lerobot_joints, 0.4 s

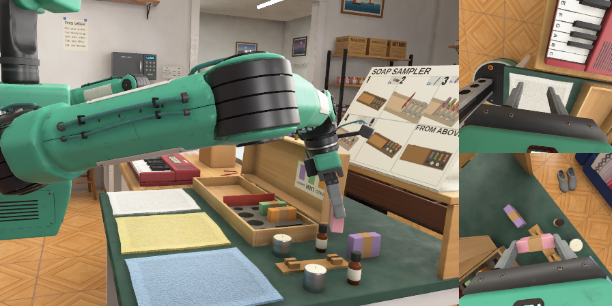R joints 112 44 -109 96 -93 81 -100, 668 -280 132, 27 -14 -95, -48 -88 -1, 75. L joints 112 90 -92 137 105 -103 -42, 346 393 145, 0 0 -100, 100 -1 0, 51. Torso joints 454. Base. Camera 153 -957 379, 36 92 -17, 93 -36 5
{"right_j1.pos": 111.7, "right_j2.pos": 44.3, "right_j3.pos": -108.9, "right_j4.pos": 96.3, "right_j5.pos": -92.6, "right_j6.pos": 81.0, "right_j7.pos": -100.1, "right_grip.pos": 68, "left_j1.pos": 111.9, "left_j2.pos": 89.6, "left_j3.pos": -91.7, "left_j4.pos": 136.7, "left_j5.pos": 104.8, "left_j6.pos": -103.3, "left_j7.pos": -42.0, "left_grip.pos": 46, "t1.pos": 454.4, "forward.pos": 0.0, "left.pos": 0.0, "turn_left.pos": 0.0}

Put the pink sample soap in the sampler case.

{"right_j1.pos": 111.5, "right_j2.pos": 42.2, "right_j3.pos": -109.0, "right_j4.pos": 96.0, "right_j5.pos": -92.5, "right_j6.pos": 82.6, "right_j7.pos": -92.6, "right_grip.pos": 63, "left_j1.pos": 111.9, "left_j2.pos": 89.6, "left_j3.pos": -91.7, "left_j4.pos": 136.7, "left_j5.pos": 104.8, "left_j6.pos": -103.3, "left_j7.pos": -42.0, "left_grip.pos": 46, "t1.pos": 454.5, "forward.pos": -0.1, "left.pos": 0.0, "turn_left.pos": 0.0}
